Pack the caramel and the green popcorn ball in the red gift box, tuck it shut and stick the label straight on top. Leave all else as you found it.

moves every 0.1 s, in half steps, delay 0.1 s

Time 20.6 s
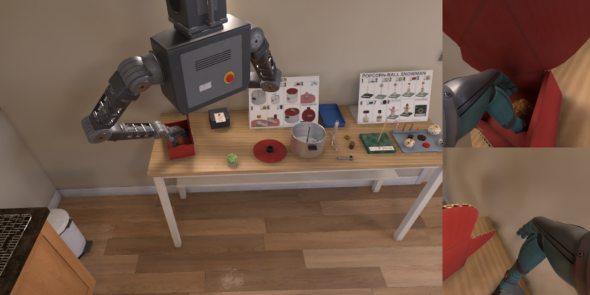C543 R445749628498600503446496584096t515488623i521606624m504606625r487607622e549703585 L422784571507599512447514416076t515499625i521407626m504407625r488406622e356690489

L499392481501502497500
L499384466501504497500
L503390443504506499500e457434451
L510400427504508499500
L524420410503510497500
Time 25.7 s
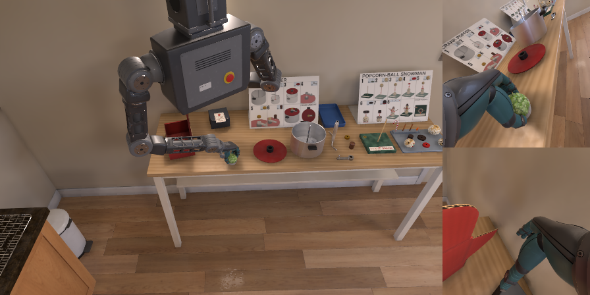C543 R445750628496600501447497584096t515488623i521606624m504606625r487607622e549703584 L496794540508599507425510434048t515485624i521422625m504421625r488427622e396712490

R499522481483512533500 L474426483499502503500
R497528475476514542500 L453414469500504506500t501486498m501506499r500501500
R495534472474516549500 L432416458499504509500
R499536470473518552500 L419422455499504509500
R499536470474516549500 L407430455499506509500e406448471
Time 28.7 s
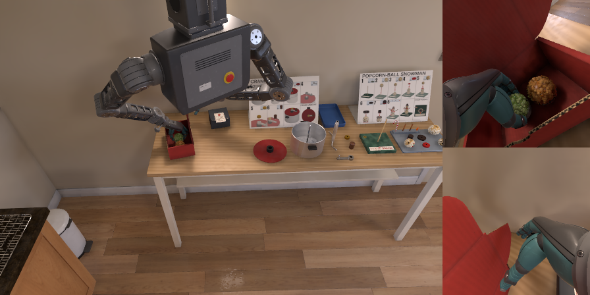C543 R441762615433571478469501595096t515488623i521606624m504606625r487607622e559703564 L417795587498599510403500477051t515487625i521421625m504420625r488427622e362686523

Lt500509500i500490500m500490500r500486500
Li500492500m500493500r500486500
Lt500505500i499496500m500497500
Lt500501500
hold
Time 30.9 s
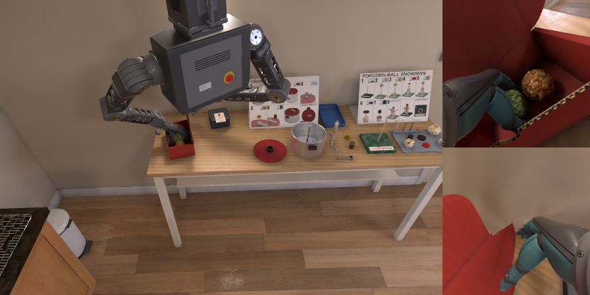C543 R435762614432570477468500595096t515488623i521606624m504606625r487607622e554705566 L417800587499600510403501478067t515494624i521412626m504412625r488412622e366690522

R465500494502466499500 Li499495499
R470500490500454500500 Lt500495500i500497500m500501500
R481498490497454499500 Lt501491500i501501500m500503500
R486498482497456499500e474432635 Lt501487499i501504500m500504499
R490500474498462501500i502499501 Lt501489500
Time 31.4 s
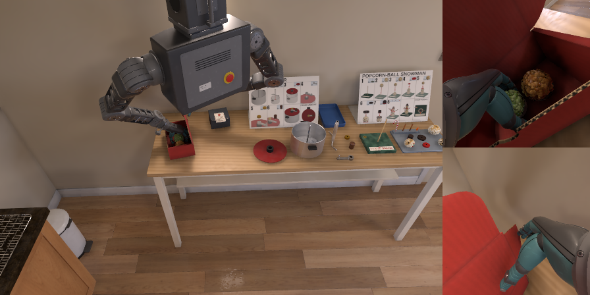C543 R427763610445570455438501578096t515488623i520607624m504606625r487607622e551694600 L417800587498599510403500478064t515492625i521412626m504414625r488412622e366690522

R494500468500468500500 Lt501493500m500501500
R500502463500476500500i503498501 L500510496t501498500m500498501
R504502457499484498500 Lt501500500i499502500
R507502465 Lt500501500m500498500
Lt500501500i499501500
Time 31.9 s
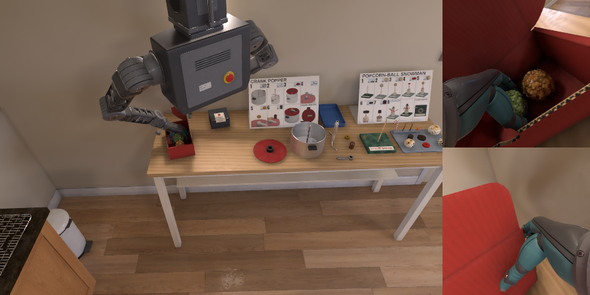C543 R427763601456570444422501562096t515488623i522606624m504606625r487607622e546686611 L417800587498599510403500478060t515489624i521413625m504414626r488412622e366690522

R499500509 Lt501502500
R493500537500504500500 L497512497i500499500m500499500
R498500555500512500500i499498501 Lt501502500
R507498555498518501500t500501500m500499500r500499500 Lt501502500
R517500549500524500500t500511501i499500500m500488500r500488500
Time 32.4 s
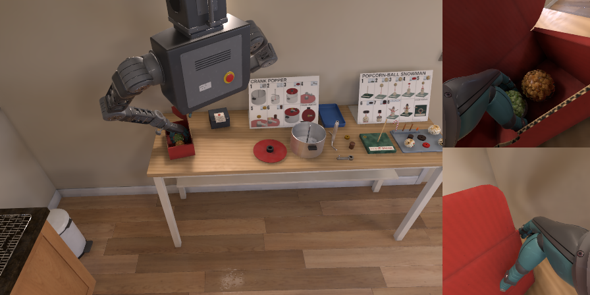C543 R427763609453570446425501567096t515488623i522605625m504606625r487607622e546684613 L417800587498599510403500478062t514490624i521414625m504413625r488412622e367690522

R524500538500526500500t500513501 Lt501503500
R527496526506518498500t500515501i499501500m500488500r500489500
R519482527516506496500t500513500m500488500r500488500
R509466516529496491500t500513500m500488500r500488500
R498448501543490485500t500513500m500488500r500488500
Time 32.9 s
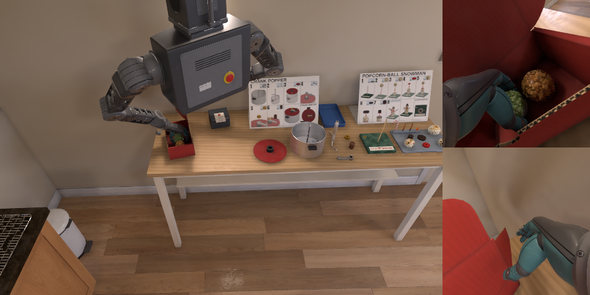C543 R432760618448575459435497576074t515507624i521604625m504588625r488589622e555691600 L417800587498599510403500478062t514490624i521414625m504413625r488412622e367690522

R492438486555486480500t500513500m500488500r500488500
R490434476560484478500t500511500m500488500r500488500
R490434465564484477500t500502499i500496501m500499499r500506500
R491436456564484477500t501515497i500486503m500497499r500508500
R494440447564482477500t500501500i500490500m500496500r500495500
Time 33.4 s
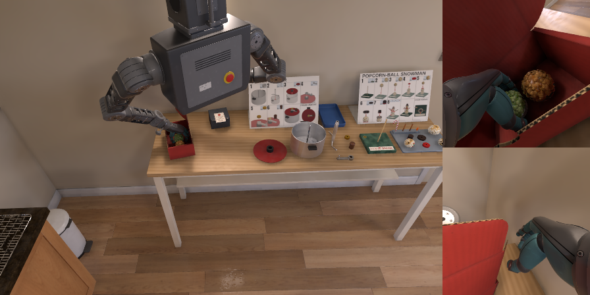C543 R430744614468595499423474559051t515522624i520600626m504575625r487579622e555697590 L417800587498599510403500478062t514490624i521414625m504413625r488412622e367690522

R496444441564480477500m500496501r500491500e483518485
R500450435564480477500t499495501i501500497m500497500r500493500e483518483
R502454430564480477500i501495499m500499500r500496499e480520478
R506460424561480475500i500489500e481520473
R509462421562482477500i500488500r500498500e482520471
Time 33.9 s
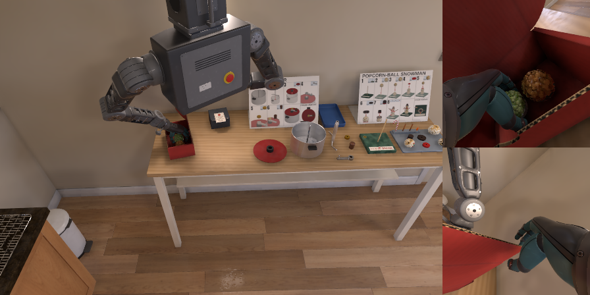C543 R431729600484585550409467525040t515524624i521588626m504570625r487572622e550702584 L417800587498599510403500478062t514490624i521414625m504413625r488412622e367690522

R514468417564480477500i500489500
R517474413564480477500t500499500i500491500
R519480413562480477500t502515497i500493499m500495499
R523488411562480477500t500500501i500495500m500500501
R522496416558480479500t501508498i500494499m500498499
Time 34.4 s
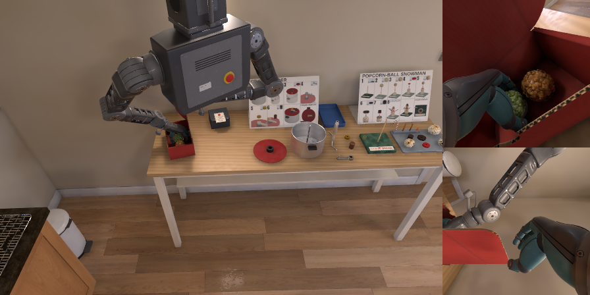C543 R435720578485547587402483493025t515530623i521572625m504568625r487571622e548706576 L417800587498599510403500478062t514490624i521414625m504413625r488412622e367690522

R522506425552482479500t499493501i500499500m500503500e498506484
R517518446539486484500
R511526468524492490500
R507522484513496495500
hold
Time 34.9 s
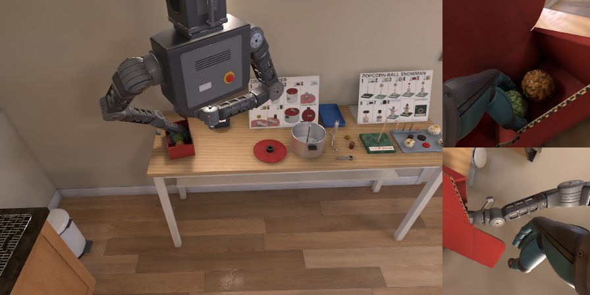C543 R439722564478515596403503478030t515525624i521570625m504570625r487571622e548707573 L417800587498599510403500478062t514490624i521414625m504413625r488412622e366690522

hold
R501504502r500498500
R498524505t500504500i500496500m500496500r500494500
R492544507501500497500
R494550511i500496500m500496500r500494500
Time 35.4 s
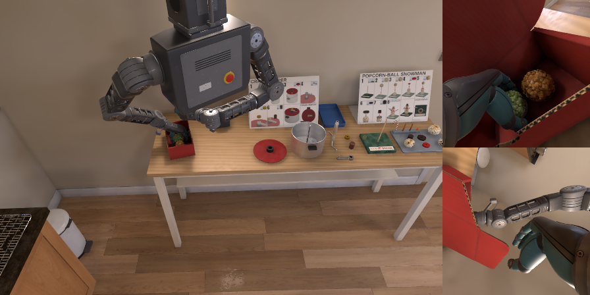C543 R439726564478514597403504477027t515526624i521568625m504568625r487567622e547707573 L417800587498599510403500478062t514490624i521414625m504413625r488412622e366690522

R498548512t500503500i500496500m500496500r500494500
R501530508t500503500i500496500m500496500r500494500
Rt500503500i500496500m500496500r500494500
R500502500t500503500i500496500m500496500r500494500
Rt500503500i500496500m500496500r500494500
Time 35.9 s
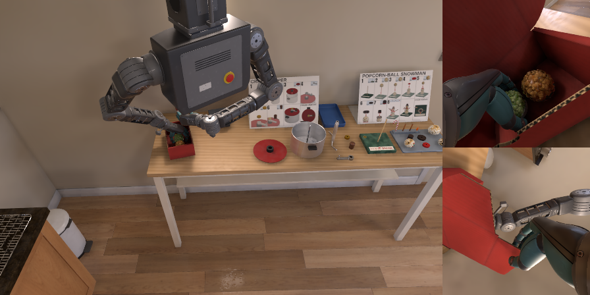C543 R438734566478514597403505477017t515531624i521562625m504562625r487558622e546707573 L417800587498599510403500478062t514490624i521414625m504413625r488412622e366690522

Rt500503500i500496500m500496500r500494500
Rt500504500i500496500m500495500
Rt500504500i500496500m500495500
Rt500504500i500496500m500495500
Rt500502500i500495500m500495500
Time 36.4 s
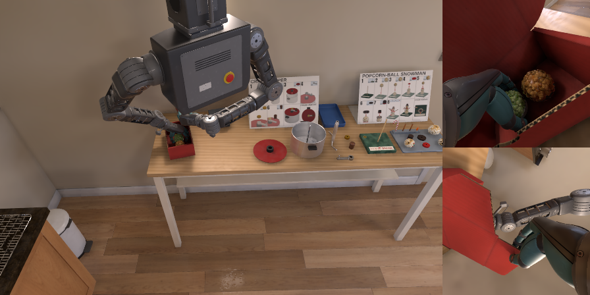C543 R438734566478514597403505477005t515535624i521556625m504555625r487551622e546707573 L417800587498599510403500478062t514490624i521414625m504413625r488412622e366690522

R499500498499500498500t500499500i500495500m500496500
R497500499503498486500t500504499i500499499m500500499r500498499
R495500498506494472500t501513496i499496497m500499498r500497499
R492502497510492460500t502520493i499492496m500497498r501497499e490504497
R490502496511492452500t502520492i499489495m500495498r501497499
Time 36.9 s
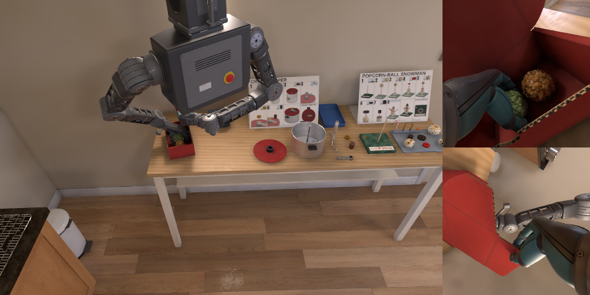C543 R437734566477514596405519475000t515539624i521553625m504552624r487550622e546708573 L417800587498599510403500478062t514490624i521414625m504413625r488412622e366690522

R489502494513492447500t502518493i499487495
R489504494513490445500
R484508493514490443500
R483512494514490443500t500518493i500486494e451516481
R480518493514490445500
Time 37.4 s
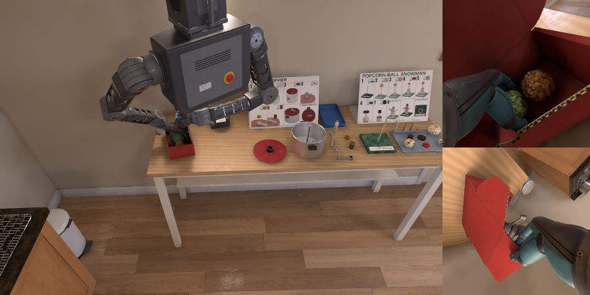C543 R433735565476514596429565473000t516539624i520554625m504549623r488547621e537711568 L417800587498599510403500478062t514490624i521414625m504413625r488412622e367690522

R483522494514490445500t500519492m501500500
R485528495514490443500m500499499
R488534496514490443500
R490538496516490442500i500489495
R492538497516490442500
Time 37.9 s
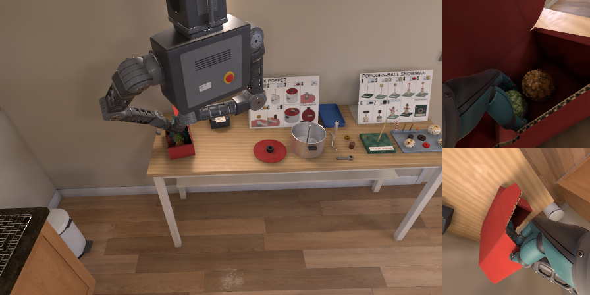C543 R428740563473514595472594479000t515538624i520552625m504549623r488547621e521714562 L417800588498599510403500478062t515490624i521414625m504413625r488412622e367690522

R495538498516488444500
R499538498517488446500t501520492i500491496m501496498
R504538500515490447500
R507534501514492449500i500492497r500497498
R509528501513492458500
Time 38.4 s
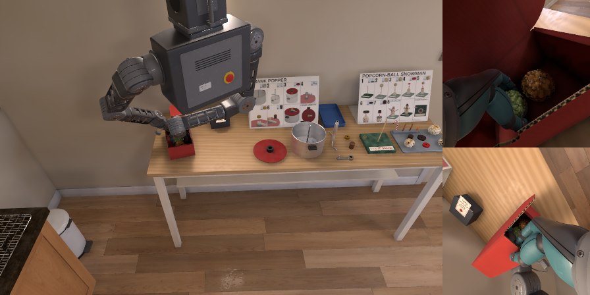C543 R426750563470514594523597493000t515537624i521550624m504550624r488550622e509714558 L417800588498599510403500478062t515490624i521414625m504413625r488412622e367690522

R509522501510494470500i499494498r501495497e483498485
R506514500505498485500
R504506500502500495500
R504504500t501521492i499496498m500495497
hold
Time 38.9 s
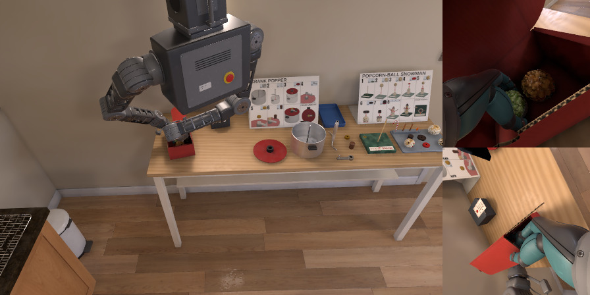C543 R427753563470514594541591500000t515537624i521550624m504550624r488550622e506713556 L417800587498599510403500478062t515490624i521414625m504413625r488412622e367690522

Rm500494497
hold
R502500499500500500500
hold
hold
hold
